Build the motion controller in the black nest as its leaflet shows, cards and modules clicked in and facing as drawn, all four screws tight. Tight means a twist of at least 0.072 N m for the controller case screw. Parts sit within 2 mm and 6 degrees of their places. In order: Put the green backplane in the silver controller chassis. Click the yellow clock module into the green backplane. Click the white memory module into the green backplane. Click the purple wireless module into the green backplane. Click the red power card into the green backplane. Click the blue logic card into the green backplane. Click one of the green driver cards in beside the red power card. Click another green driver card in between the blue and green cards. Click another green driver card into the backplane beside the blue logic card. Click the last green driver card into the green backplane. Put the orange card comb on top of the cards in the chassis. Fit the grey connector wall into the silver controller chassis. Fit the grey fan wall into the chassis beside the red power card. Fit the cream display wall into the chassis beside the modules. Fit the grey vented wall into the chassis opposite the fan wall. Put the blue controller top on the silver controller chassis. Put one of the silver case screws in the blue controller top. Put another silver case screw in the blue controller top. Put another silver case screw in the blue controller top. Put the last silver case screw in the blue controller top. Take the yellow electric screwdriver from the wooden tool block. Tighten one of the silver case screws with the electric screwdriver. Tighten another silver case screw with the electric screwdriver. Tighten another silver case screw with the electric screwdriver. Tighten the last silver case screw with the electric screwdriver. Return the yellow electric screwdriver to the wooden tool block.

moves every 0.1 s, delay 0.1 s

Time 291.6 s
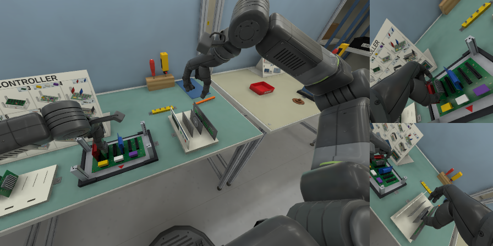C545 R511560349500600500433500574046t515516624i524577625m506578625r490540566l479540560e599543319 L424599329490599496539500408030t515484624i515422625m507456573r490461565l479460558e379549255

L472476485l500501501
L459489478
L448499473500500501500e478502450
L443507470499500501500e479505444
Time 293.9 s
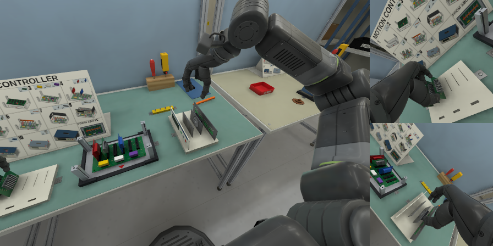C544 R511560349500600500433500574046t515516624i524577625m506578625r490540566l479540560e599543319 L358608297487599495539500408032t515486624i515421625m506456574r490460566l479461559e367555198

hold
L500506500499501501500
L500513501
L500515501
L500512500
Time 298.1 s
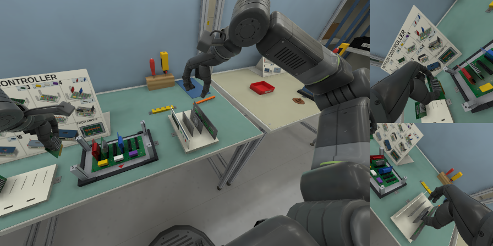C545 R511559349500600500433500574046t515516624i524577625m506578625r490540566l479540560e599543319 L405584319480597489543499410021t517478624i518430626m506455563r490457556l478458551e373543242

L554481525498498502500e533481554
L552490525499498502500e535487550
L547503523499499502500e534494544
L536520517499499501500
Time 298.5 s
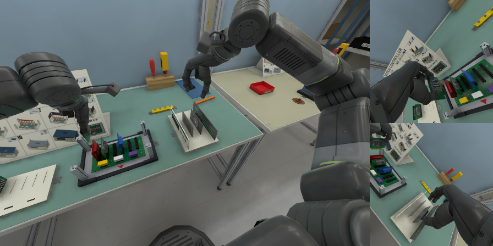C545 R511559349500600500433500574046t515516624i524577625m506578625r490540566l479540560e598543319 L426581330478596486545498411021t518478624i518430626m506455563r490457556l478458551e387537263

L522535509
L509544503
L502545500
L500538499
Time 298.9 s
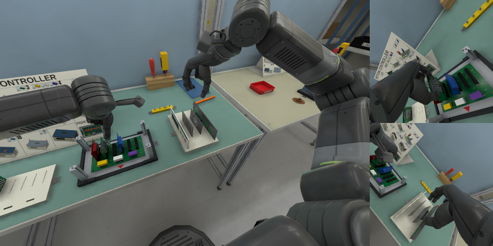C545 R511559348500600500433500574046t515516624i524577625m506578625r490540566l479540560e598543319 L432597333478596485546497411021t518478624i518430626m506455563r490457556l478458551e391545269

L500528498e501511502
L500516498e501505501
hold
hold
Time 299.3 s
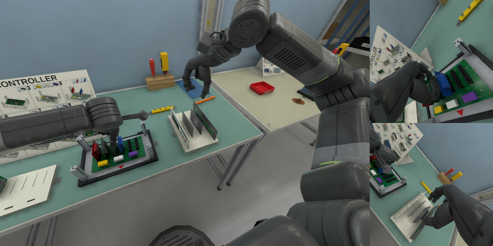C545 R511559349500600500433500574046t515516624i524577625m506578625r490540566l479540560e598543319 L432606333477596486546497411021t518478624i518430626m506455563r490457556l478458551e391549270

L499499499
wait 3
L499499498
L498499498
hold
hold
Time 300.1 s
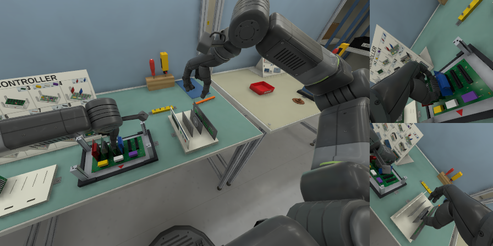C545 R511559349500600500433500574046t515516624i524577625m506578625r490540566l479540560e598543319 L432606333478596486546497411021t518478624i518430626m506455563r490457556l478458551e390549269

hold
L499497499499502501500
L499497499498505501500
L499497499497506501500
L499498499498506501500
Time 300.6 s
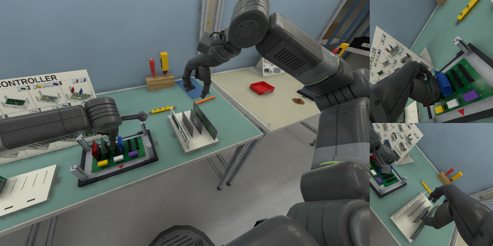C545 R511559349500600500433500574046t515516624i524577625m506578625r490540566l479540560e598543319 L431606333476596485542496409021t518478624i518430626m506455563r490457556l478458551e390549269

hold
hold
hold
L500499498499501500500
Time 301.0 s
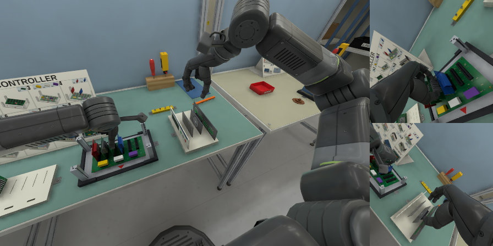C545 R511559349500600500433500574046t515516624i524577625m506578625r490540566l479540560e598543319 L431605333474595484538495408021t518478624i518430626m506455563r490457556l478458551e390548269

L500499498499501501500
L500499499
L500500499t504471491i500527491
L499501499
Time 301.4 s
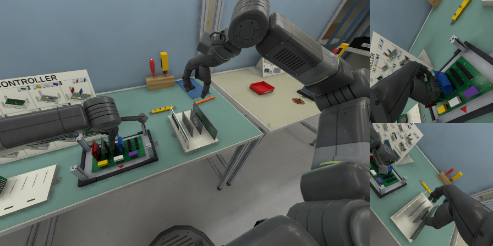C545 R511559349500600500433500574046t515516624i524577625m506578625r490540566l479540560e598543319 L431606333473595484537495407021t518478624i517430625m506455563r490457556l478458551e390548269

L499502500
L499502501
L499501501
L499501499502500501500t499471491
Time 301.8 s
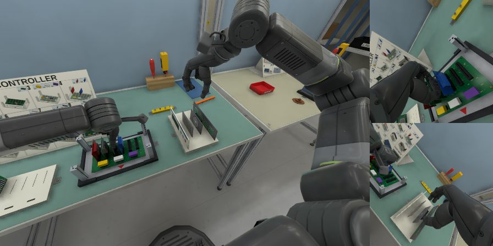C545 R511559349500600500433500574046t515516624i524577625m506578625r490540566l479540560e598543319 L431607333473595484537495407020t521478624i514430625m506455563r490457556l478458551e391549269

L500501497504500502500
L501502496504500502500
L501503496504500501500
Lt499472491i505528491
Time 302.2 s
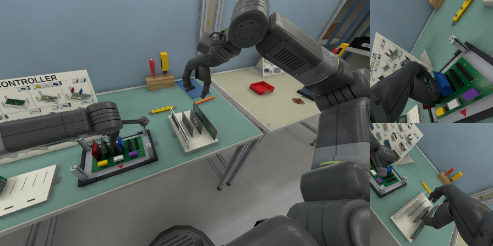C545 R511559349500600500433500574046t515516624i524577625m506578625r490540566l479540560e598543319 L431607333471595489537501407020t519477624i514429625m506455563r490457556l478458551e390549269

hold
L498502497
hold
hold
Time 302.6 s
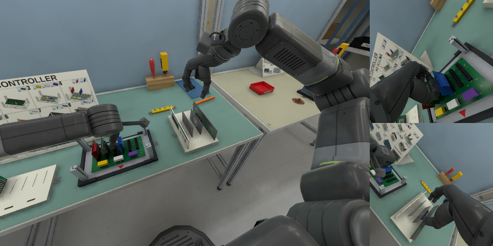C545 R511559349500600500433500574046t515516624i524577625m506578625r490540566l479540560e598543319 L431607333471595490537501407020t517477624i515429626m506455563r490457556l478458551e390550269

L498498498500500501500
L498494498
L499493499497500499500
L499494500494500497500
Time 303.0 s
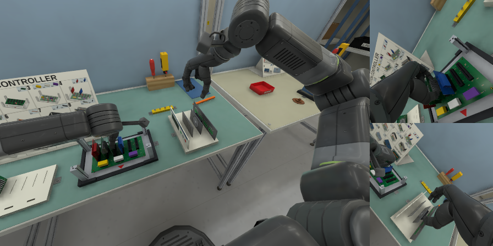C545 R511559349500600500433500574046t515516624i524577625m506578625r490540566l479540560e598543319 L431606332471595488537500407020t517477624i515429626m506455563r490457556l478458551e390549269

L499497500495500498500t500473491i504529490
hold
hold
L500499498500502497500
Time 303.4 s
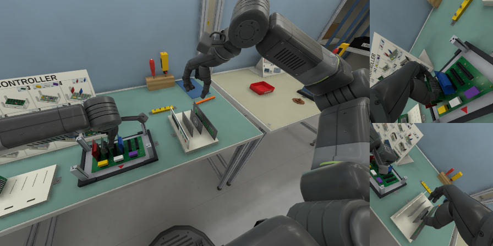C545 R511559349500600500433500574046t515516624i524577625m506578625r490540566l479540560e598543319 L431605333473595484537495407020t515478624i516429626m506455563r490457556l478458551e390549269

L501500498501503495500
L500501498
L500501499
L500501499
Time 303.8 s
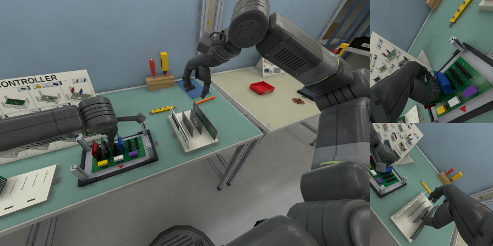C545 R511559349500600500433500574046t515516624i524577625m506578625r490540566l479540560e599543319 L432606333476596485535494406020t514478624i516429626m506455563r490457556l478458551e389549268

L500502500
L499502500
L499501501
L499501500502501500500
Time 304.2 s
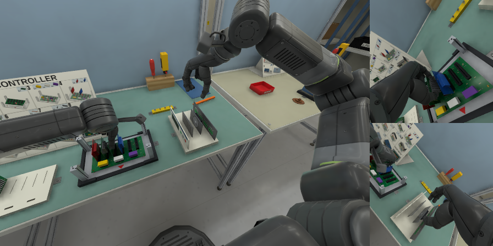C545 R511559349500600500433500574046t515516624i524577625m506578625r490540566l479540560e598543319 L432607333476596485535494406020t514478624i516429626m506455563r490457556l478458551e389550268

L500501498504501501500t504472492
L500502496505500502500
L500502495504500502500e499498499
L500502496502500501500
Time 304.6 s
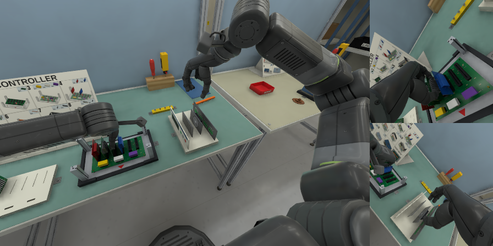C545 R511559349500600500433500574046t515516624i524577625m506578625r490540566l479540560e598543319 L432607333474596491534501406021t515478624i516429625m506455563r490457556l478458551e388550267

hold
hold
hold
L498497498
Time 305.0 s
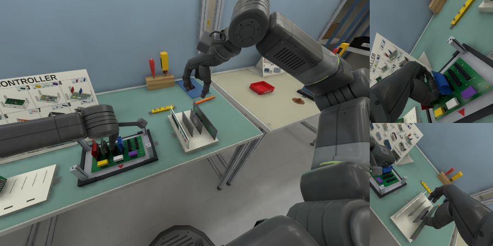C545 R511559349500600500433500574046t515516624i524577625m506578625r490540566l479540560e598543319 L432607332474596492534501406021t515478624i516430625m506455563r490457556l478458551e388549267

L498494498
L498493499497500499500
L499494500494500498500
L499496500495500498500
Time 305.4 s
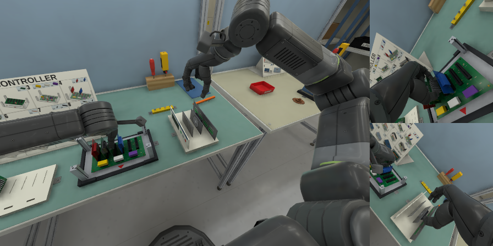C545 R511559349500600500433500574046t515516624i524577625m506578625r490540566l479540560e599543319 L432605332475596487534496406021t515478624i516430625m506455563r490457556l478458551e389548267

hold
hold
hold
L500499500501497499500
L501500500501495499500
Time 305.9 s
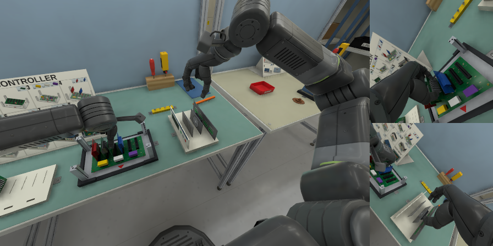C545 R511559349500600500433500574046t515516624i524577625m506578625r490540566l479540560e599543319 L432605332476596486534494406021t515478624i516430625m506455563r490457556l478458551e389548267

L501501500501496499500
hold
L499501499
L498502500
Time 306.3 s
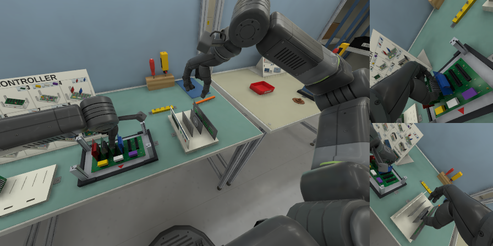C545 R511559349500600500433500574046t515516624i524577625m506578625r490540566l479540560e598543319 L432606333478596486538495408021t515478624i516430625m506455563r490457556l478458551e389549268

L498502501
hold
L500501499501500501500
L500502497503500501500
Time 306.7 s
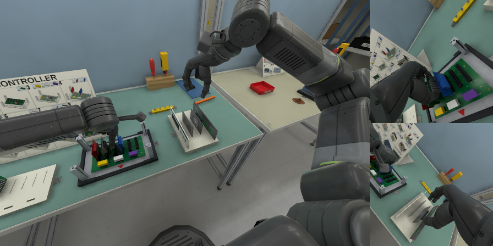C545 R511559349500600500433500574046t515516624i524577625m506578625r490540566l479540560e599543319 L432606333478596486538495408021t515478624i516430625m506455563r490457556l478458551e389550268

L501502496505500502500t504471491i503528491
L500501496505500502500
L501500497
hold
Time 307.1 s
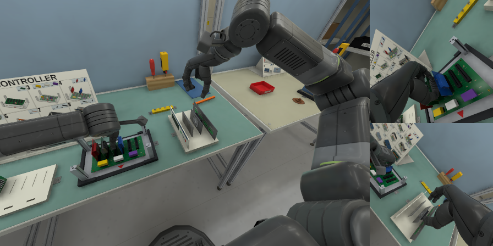C545 R511559349500600500433500574046t515516624i524577625m506578625r490540566l479540560e598543319 L432608333475597491538501408021t516478624i516429626m506455563r490457556l478458551e389550268

hold
hold
L499501498
L499504498
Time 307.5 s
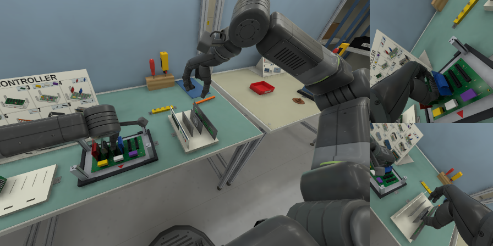C545 R511559349500600500433500574046t515516624i524577625m506578625r490540566l479540560e598543319 L432608333475597491538501408021t516478624i516429626m506455563r490457556l478458551e389551268

L498506498
L499507498
L498509498
L498510498
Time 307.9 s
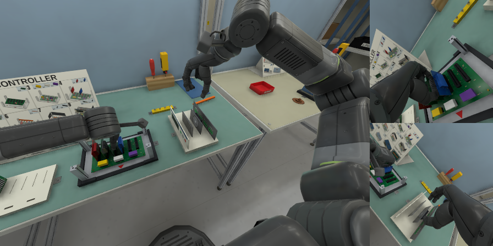C545 R511559349500600500433500574046t515516624i524577625m506578625r490540566l479540560e598543319 L432609333475597492538502408021t515478624i516429626m506455563r490457556l478458551e389552268

hold
hold
L498506498t503472492i504529490
L498503498
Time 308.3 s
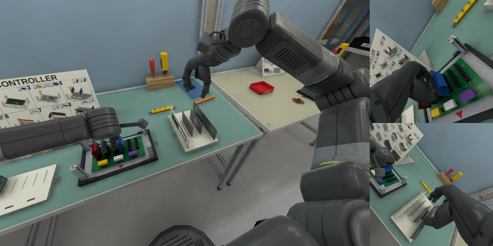C545 R511559349500600500433500574046t515516624i524577625m506578625r490540566l479540560e598543319 L432609333475597492539502408020t514478624i515429625m506455563r490457556l478458551e388552268

L499501498
L499499498e499496499
L499499498
hold
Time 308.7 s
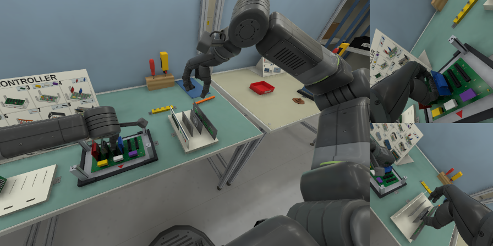C545 R511559349500600500433500574046t515516624i524577625m506578625r490540566l479540560e598543319 L432609332476597491538502408021t515478624i515430625m506455563r490457556l478458551e389551268

hold
Lt501485497i502515497
Lt500501500i500501500
Li500499500
Lt500501500i500499500
Lt500502500i500499500
Lt500503500i500498500
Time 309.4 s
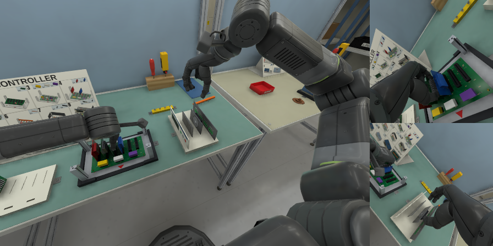C545 R511559349500600500433500574046t515516624i524577625m506578625r490540566l479540560e598543319 L432609332475597491538501408025t515481624i515426626m506455563r490457556l478458551e389551268

Lt500506500i500494500m500501504r500502504l501502502
Lt500505500m500501506r500501503l500501503
Li500498500m500500506r500502507l501502505
Lm500500506r500500504l500501504
L500494499t500499500m500500505r500500504
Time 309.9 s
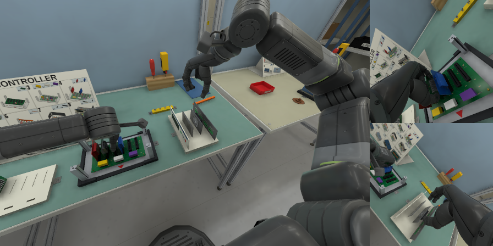C545 R511559349500600500433500574046t515516624i524577625m506578625r490540566l479540560e598543319 L432609332475597491539501408032t515485624i515422626m506456569r490459561l479460555e389551268

L500485499m500501504r500500502l500500502
L498474498r500500502
L495466497l500500502
L488465493t500501500i500499500r500501501
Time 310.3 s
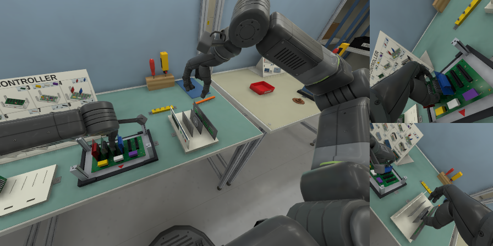C545 R511559349500600500433500574046t515516624i524577625m506578625r490540566l479540560e598543319 L432602332475597491538502408030t515484624i515422626m506457574r490459564l478460558e388546266

L477470488500500499500r500501501e484483478
L463482481500500498500r500501501l501501501
L450494475501500498500
L443504471501500498500
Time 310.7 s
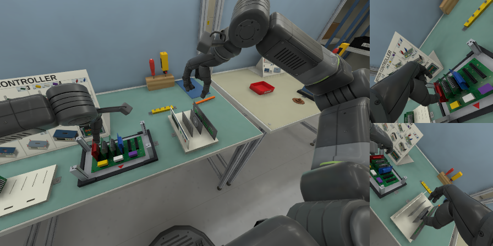C545 R511559349500600500433500574046t515516624i524577625m506578625r490540566l479540560e598543319 L420592327477597492538501408031t515485624i515421626m506457574r490460566l479461560e378543253

L440508470500500498500
L441510470500500498500e476509439
L441510470501500498500
L442509470501500498500
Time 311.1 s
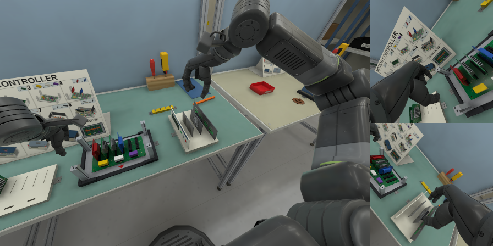C545 R511559349500600500433500574046t515516624i524577625m506578625r490540566l479540560e599543319 L396595315480598493538501408031t515485624i515421626m506457574r490460566l479461560e368548228

L441510470500500498500
L442510471500500498500
L441510470501500497500
L444510472
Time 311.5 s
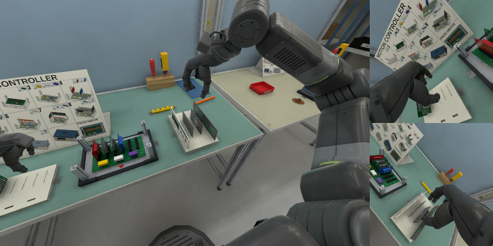C545 R511559349500600500433500574046t515516624i524577625m506578625r490540566l479540560e599543319 L372600303483598493538500408031t515485624i515421626m506457574r490460566l479461560e366553206

L449511474501500498500
L461512480
L476513488
L490511495
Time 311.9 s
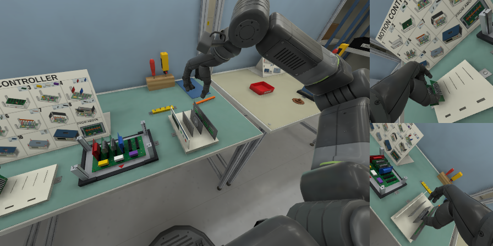C545 R511559349500600500433500574046t515516624i524577625m506578625r490540566l479540560e599543319 L353605294486599494538500407031t515485624i515421626m506457574r490460566l479461560e368555195

L497505498
hold
hold
hold
hold
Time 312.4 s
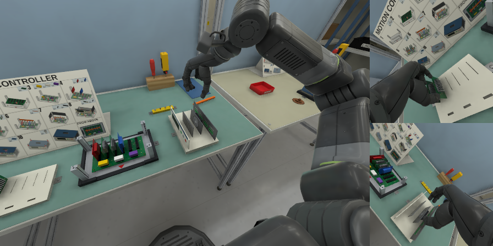C545 R511559349500600500433500574046t515516624i524577625m506578625r490540566l479540560e599543319 L351607293486599494538500408031t515485624i515421626m506457574r490460566l479461560e368555195

hold
L502499501
L503499501
L502499501
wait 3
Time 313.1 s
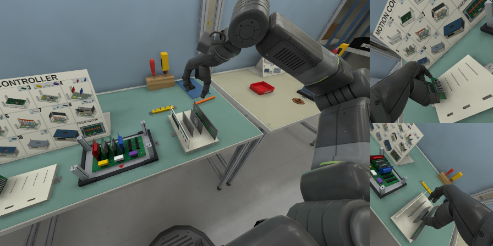C545 R511559349500600500433500574046t515516624i524577625m506578625r490540566l479540560e599543319 L351607294486599494538500408031t515485624i515421626m506457574r490460566l479461560e368555195

L501504500
L501508500
L501511500
L501510500
L501509500
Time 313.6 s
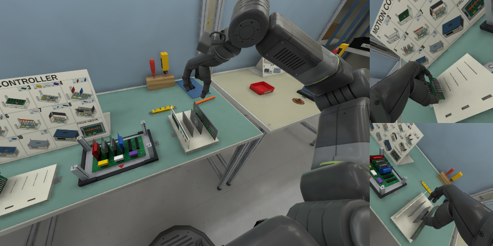C545 R511559349500600500433500574046t515516624i524577625m506578625r490540566l479540560e599543319 L351611294486599494538500408031t515485624i515421626m506457574r490460566l479461560e367555196

L500507499
L500504499
hold
hold
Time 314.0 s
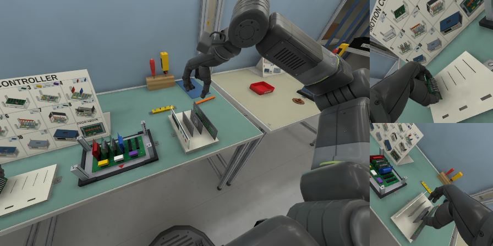C545 R511559349500600500433500574046t515516624i524577625m506578625r490540566l479540560e599543319 L351614294486599494538500408031t515485624i515421626m506457574r490460566l479461560e367556196

Lt500497500i500504500
Lt500495500i500506500
Lt500495500i500506500
Lt500496500i500507500
Lt500496500i500507500
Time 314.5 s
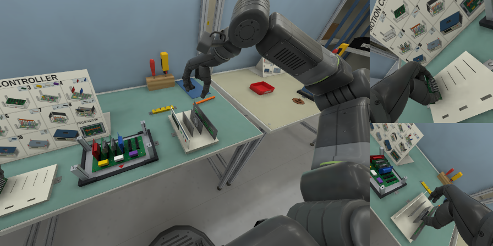C545 R511559349500600500433500574046t515516624i524577625m506578625r490540566l479540560e599543319 L351614294486599494538500408024t515481624i515427626m506457574r490460566l479461560e367556196

Lt500496500i500502499
Lt500494499i501509498
Lt501484497i503519495m500500498r500500498l500499498
L501499500500500499500t502474493i504529491m500500497r500500497l501500497
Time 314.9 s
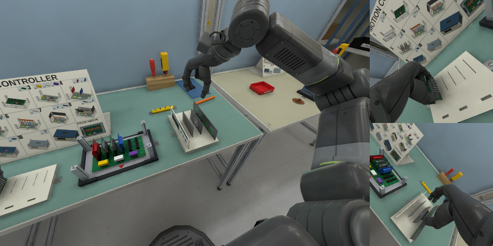C545 R511559349500600500433500574046t515516624i524577625m506578625r490540566l479540560e599543319 L351614294486599494538500408021t515479624i515429626m507457573r490460565l479461559e367556196

Lt502472492i504530490m500500497l501500497
L501498499t502471491i505530490m500500497r500500497l501500497
L501494499t503471491m500500497r500500497
L501489499m500500497r500500497l500500498
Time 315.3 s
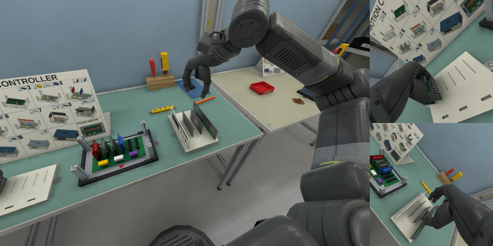C545 R511559349500600500433500574046t515516624i524577625m506578625r490540566l479540560e599543319 L351613294487599494538500408020t515478624i515430626m507457569r490460561l479461555e368556195

L501486500i505530489m500500497r500500497l500500498
L501487500
L501492500m500500497r500499498l500499498
hold
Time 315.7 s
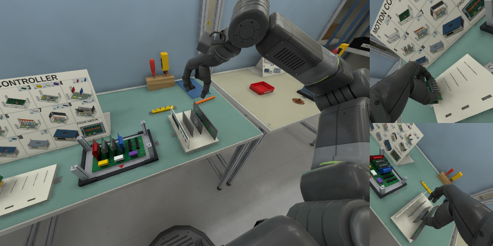C545 R511559349500600500433500574046t515516624i524577625m506578625r490540566l479540560e599543319 L351609294487599494538500408020t515478624i515430626m507457566r491460558l479460553e367555195

hold
Lm500499498r499499498l500499499
hold
L502493500
L503485501m500499499r500498499l500499499
L512478506e498494506
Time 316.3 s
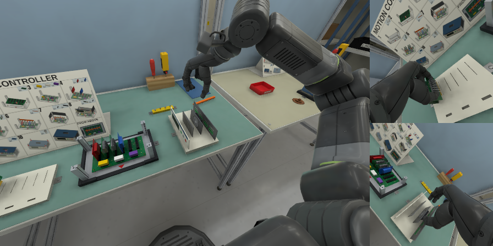C545 R511559349500600500433500574046t515516624i524577625m506578625r490540566l479540560e599543319 L352607294487599494538500408021t515478624i515430626m507456563r490459556l478459551e368555195

L528474513499500500500e497491515
L543474520499500499500
L552478525
L556481527499500499500
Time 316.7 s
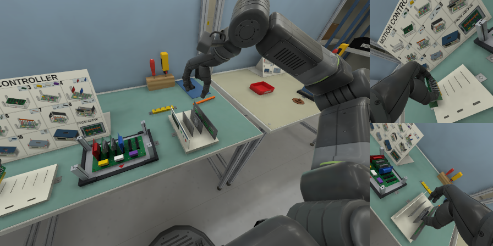C545 R511559349500600500433500574046t515516624i524577625m506578625r490540566l479540560e599543319 L364598300487599494538499408021t515478624i515430626m507455562r490457556l478458551e366551204

L557482528498500499500
L558482528498500498500e503484550
L558482528
L558483527499500498500
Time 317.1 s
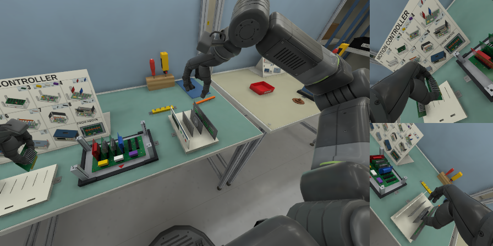C545 R511559349500600500433500574046t515516624i524577625m506578625r490540566l479540560e599543319 L388591311489599491538496408021t515478624i515430626m507455562r490457556l478458551e368546224

L557484527
L557483527499500498500e520483555
L557482527e526481553
L557482527499500499500e530481551
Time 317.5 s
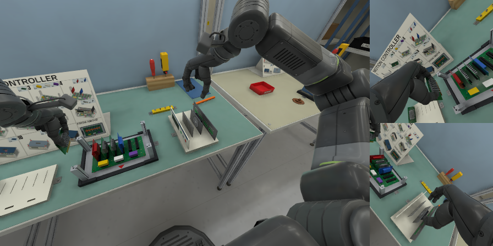C545 R511559349500600500433500574046t515516624i524577625m506578625r490540566l479540560e599543319 L412584323491599490538494408021t515478624i515430626m507455562r490457556l478458551e376540246

L558482527499500498500
L555489525
L552501524500500499500
L543518519500500499500
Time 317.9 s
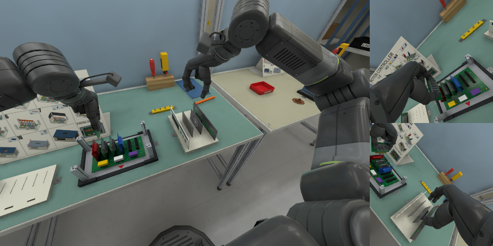C545 R511559349500600500433500574046t515516624i524577625m506578625r490540566l479540560e598543319 L435579334493599488538492408021t515478624i515430626m507455562r490457556l478458551e390535266

L527534512500500499500e519513522
L512544505500500499500
L503547501
L501543499
